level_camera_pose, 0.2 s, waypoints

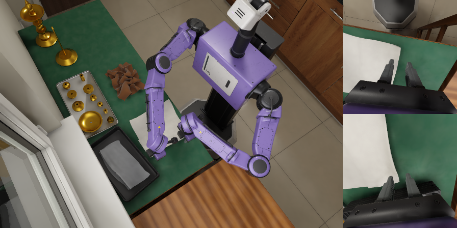R 9 1291 358, -1 100 3, 54 3 -84, 33. L 152 1291 450, -1 100 2, 54 3 -84, 33. Base. Camera 1335, 6 91 41, 100 -7 0
R502823340499600503554503416033 L538823363499600502554503416033 B500500500

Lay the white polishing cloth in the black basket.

R501820341500600501554501416033 L537820364500600501554501416033
